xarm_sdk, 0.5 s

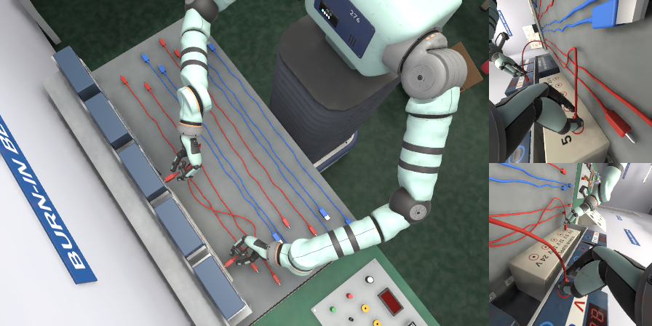R 616 34 157, 81 0 -58, 0 100 0, 8, tips 14 25 104, 13 54 105, 6 36 59. L 614 300 43, 82 0 -57, 0 100 0, 7, tips 14 -25 105, 13 -54 105, 5 -36 59. Base. Camera 607 311 1094, -16 -20 -97, -81 58 1
right.set_servo_cartesian([615.6, 34.3, 156.9, -179.9, 54.5, -179.7])
right.set_gripper_position(79)
right.move_thumb(13.6, 25.2, 104.3)
right.move_index(12.7, 54.2, 104.9)
right.move_middle(5.7, 36.4, 59.4)
left.set_servo_cartesian([614.5, 300.1, 43.4, -179.7, 55.0, -179.7])
left.set_gripper_position(72)
left.move_thumb(13.6, -25.5, 104.6)
left.move_index(13.1, -54.0, 104.8)
left.move_middle(5.2, -36.0, 59.3)
base.move(0.0, 0.0, 0.0)

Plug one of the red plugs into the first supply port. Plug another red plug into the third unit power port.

right.set_servo_cartesian([615.8, 34.5, 157.0, -179.8, 54.6, -179.6])
right.set_gripper_position(0)
right.move_thumb(12.6, 32.2, 104.4)
right.move_index(12.9, 48.3, 105.0)
right.move_middle(5.7, 36.6, 62.5)
left.set_servo_cartesian([614.7, 299.8, 44.3, -179.7, 55.1, -179.6])
left.set_gripper_position(0)
left.move_thumb(12.9, -35.0, 102.5)
left.move_index(14.2, -45.3, 103.7)
left.move_middle(5.2, -36.4, 62.5)
base.move(0.1, 0.0, 0.0)
